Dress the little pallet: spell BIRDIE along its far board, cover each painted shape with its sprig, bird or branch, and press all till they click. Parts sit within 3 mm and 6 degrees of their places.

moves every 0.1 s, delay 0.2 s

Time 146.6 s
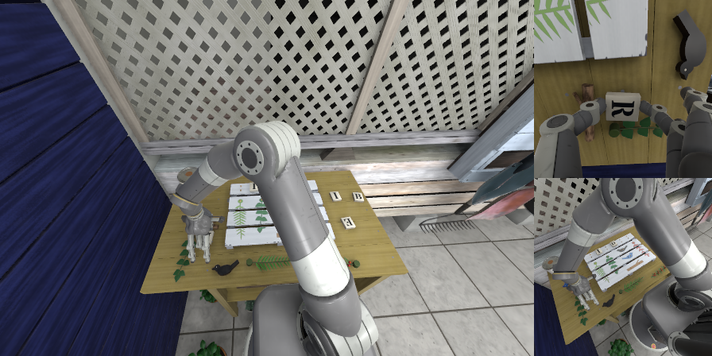C546 R433687342500600500494500400053t500460676i530598674m500536678r470601673e500550316

R513481514500517500500
R524478527500530500500
R533482538500542500500
R537490544500548500500
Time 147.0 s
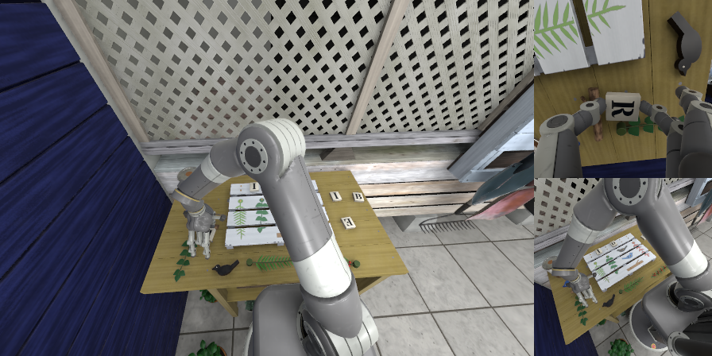C546 R437681347500600500475500403053t500460676i530595676m500537678r470596676e505546314

R539497545500550500500
R539500545500551500500
R540500545500551500500
R540500546500551499500
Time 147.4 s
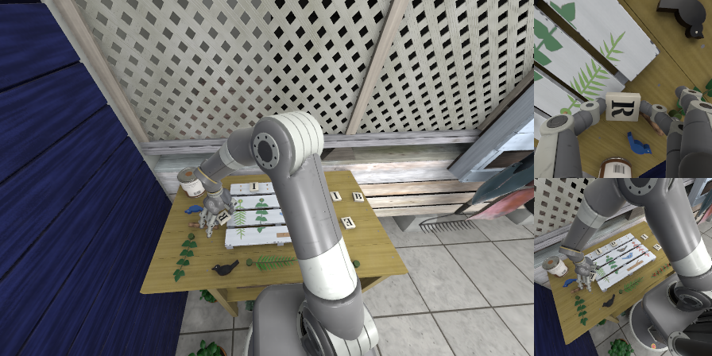C546 R454677366500600500415500447053t500460676i530595676m500536678r470595676e510545315

R540500546500551499500
R539500545501551500500
R539501545501551500500e498512512
R539500545500551499500
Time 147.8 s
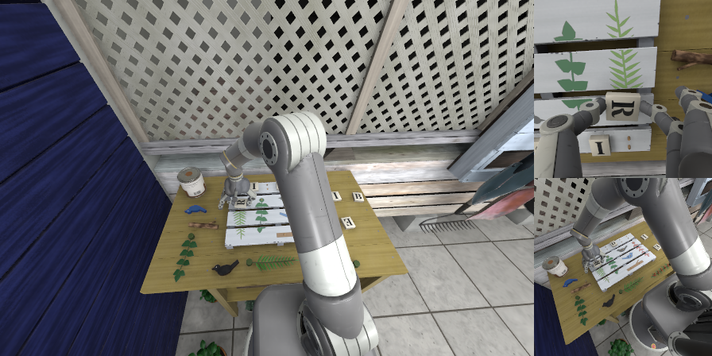C546 R472677387500600499403500524053t500460676i530595676m500536678r470595676e512548320

R538500545500551499500
R537502544501549500500
R536504540501545500500
R527506530501533500500
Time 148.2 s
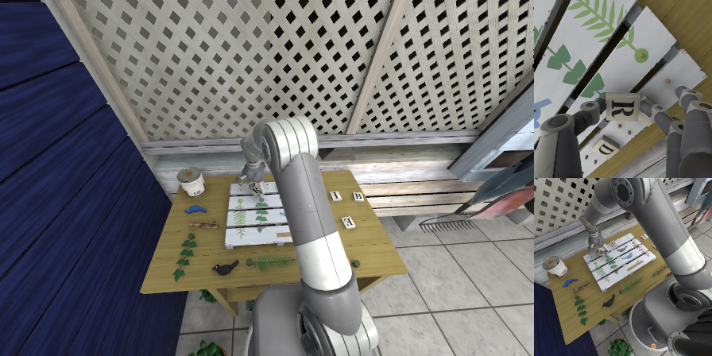C546 R491677409500600499458501591053t500460676i530595676m500536678r470595676e511556328

R516509519501521500500
R506510508501510499500
R501510501
R499510499
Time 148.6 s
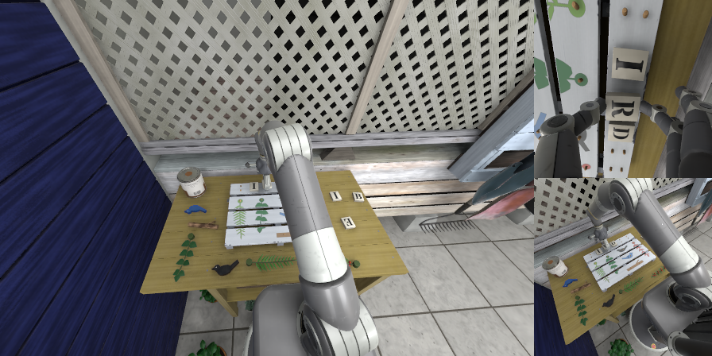C546 R500681419500600499494501600053t500460676i530595676m500536678r470595676e511563334

R500509500
R500505500
hold
R500500499
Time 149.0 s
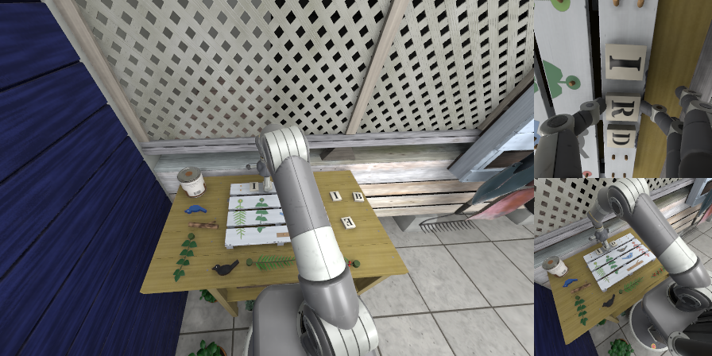C546 R500685419501600500494500600053t500460675i530595676m500537678r470595676e511564335

hold
Rt500507499m500488498r500499500
R500501500500501501500t500502500m500496500r500499500
Rt500499500m500501500r500501500
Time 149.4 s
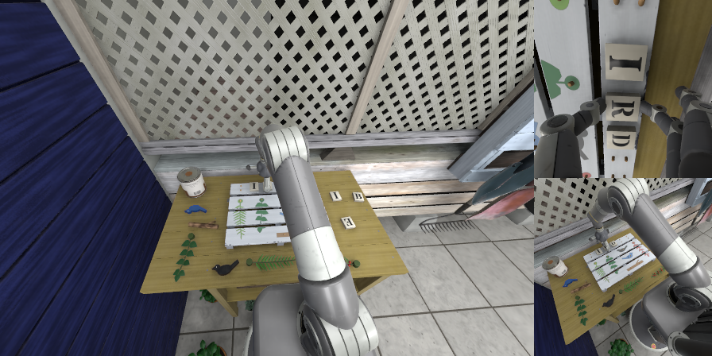C546 R499685419501600500494500600053t500461675i530595676m500537678r470595676e511564335

Rt500498500m500502500r500501500
R500500500t500497500m500503500
Rt500496500m500504500
R501497500
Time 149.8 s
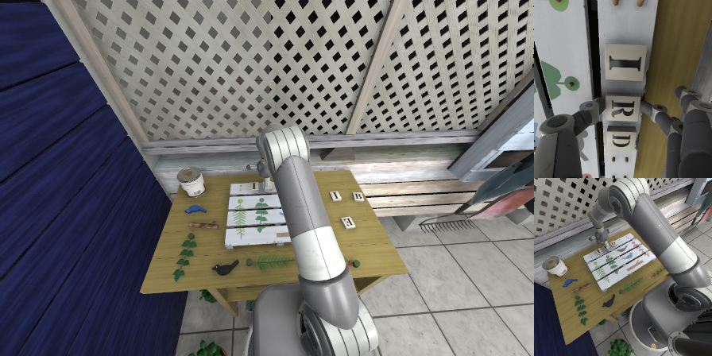C546 R499685419500600500495500600057t500458676i530595676m500539678r470596676e511564335

R501490500i500512494m500503500r500512494
R500485501t500504500i500530480m500496500r500529481
R500486508t500508500i500528481
R502492516t500506500m500495500
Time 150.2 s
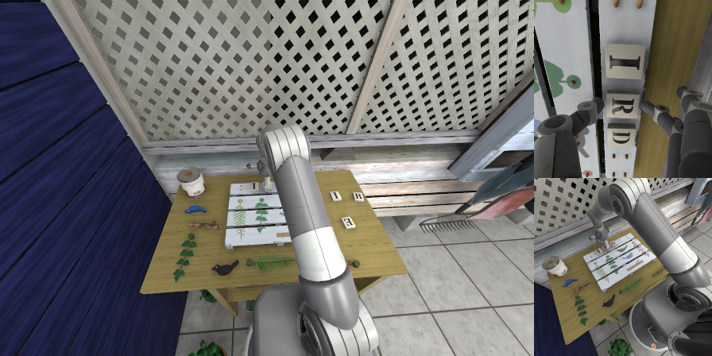C546 R499681419500600500495500600062t500456676i530606671m500542678r470607670e511563334

R503499520t500505500m500495500
R503504519t500505500m500495500
R502508510m500495500
R500511503i500500501m500496499
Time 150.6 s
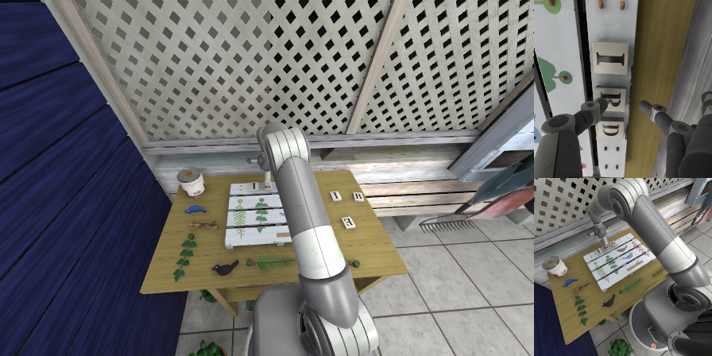C546 R501680427500600500495500600048t500463676i530624657m500535678r470624657e512568338

R499512500i500501500m500498500
R499517500t500504499i500499502m500495499r500499500
R499518501t500507499i500494505m500490498r500496503
R499517501t500510499i500492507m500486497r500492506
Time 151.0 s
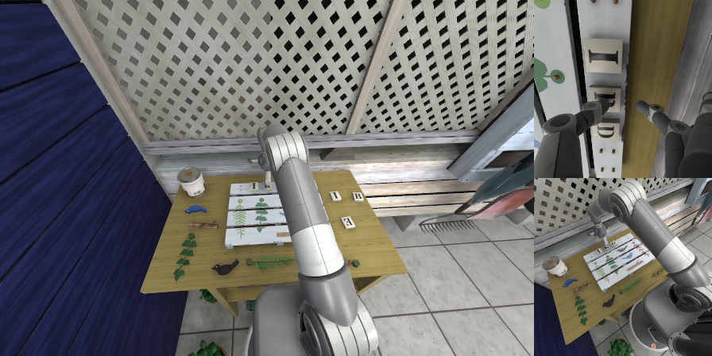C545 R500682428500600499494501600043t500465675i530625657m500531678r470624658e512571341

Ri500492506m500489497r500492506
Rt500499502i500504496m500508502r500504497
R499514502503500500500
R500504501t500498503
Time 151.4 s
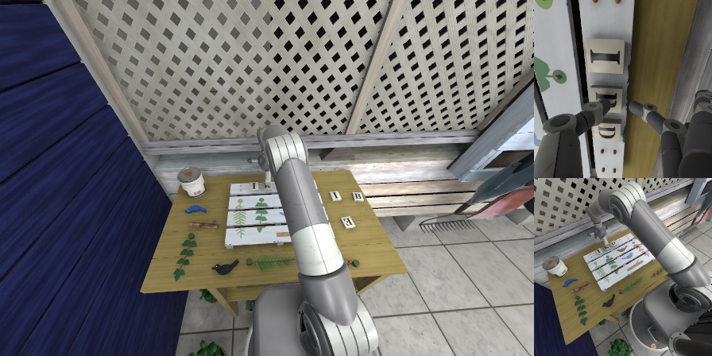C545 R500682428500600497494503600030t500467674i530617663m500520675r470618663e512572342

R502494498t500495503m500508501
R508491494503503500500t500488502m500511500
R517492489502507500500
R531496481501513500500t500494499
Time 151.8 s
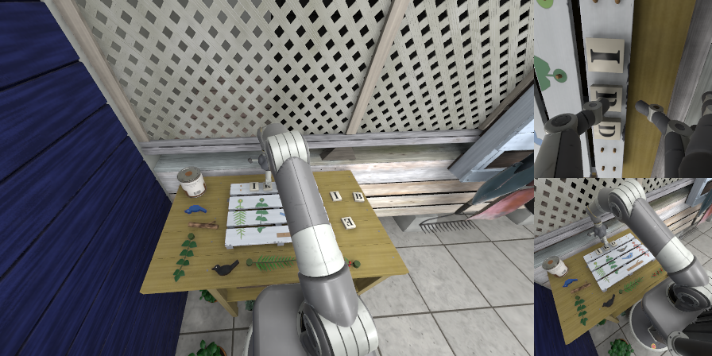C546 R503679425500600499498501600053t500460677i530624657m500537678r470625657e513568338

R544499474501518500500
R552499470501521500500
R554499468500522500500
R553500468499521500500
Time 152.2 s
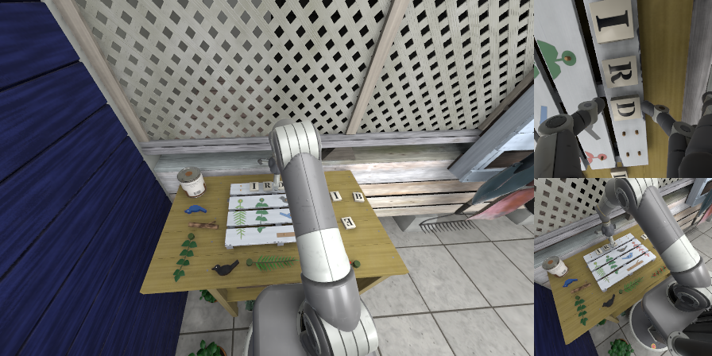C546 R520679415500600500522500598061t500457676i530624657m500541678r470625657e518557331

R553500468499521500500
R553500468499522500500
R554500468499522499500e512488490
R553500468500521499500e512489491
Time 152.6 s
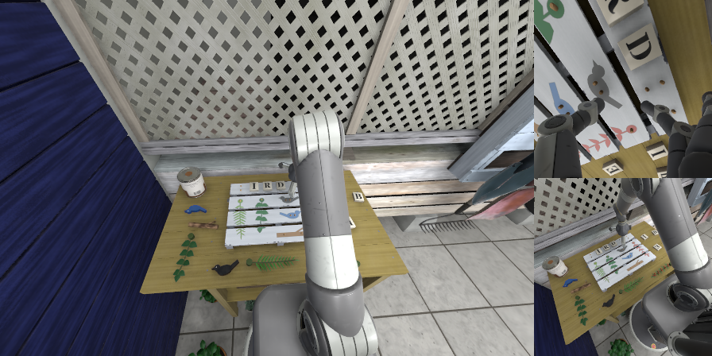C546 R544679401499600500553500585061t500457676i530624657m500541678r470625657e526549325

R552500468500521500500e515491491
R553500468499522500500
R554500468499522500500
R553500469500521499500
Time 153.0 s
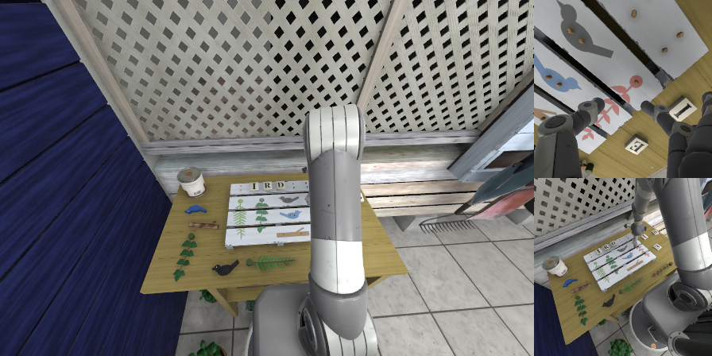C546 R568679386500600500578500562061t500457676i530624657m500541678r470625657e533545321

R553500469500521499500
R551503469499521500500
R548508471499519500500
R536515479500514499500
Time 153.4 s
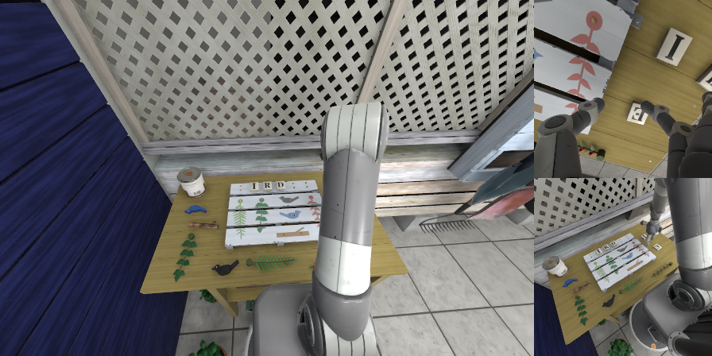C545 R591679372500600500594501533061t500457676i530624657m500541678r470625657e541543320

R521518487500509499500
R509512494
hold
R499500500500500500500
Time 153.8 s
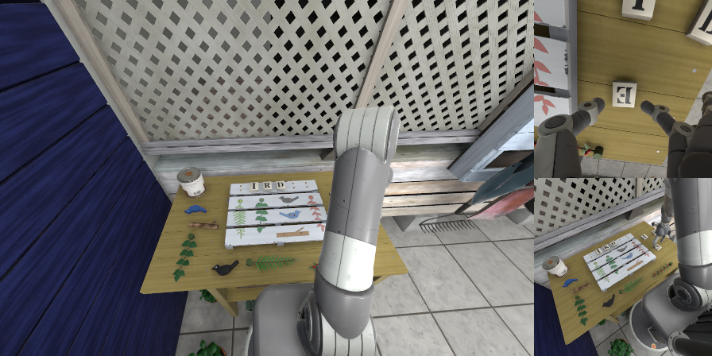C546 R603686365500600500598500518061t500457676i530624657m500541678r470625657e547547323

hold
R500501501
R500507501
R499514502
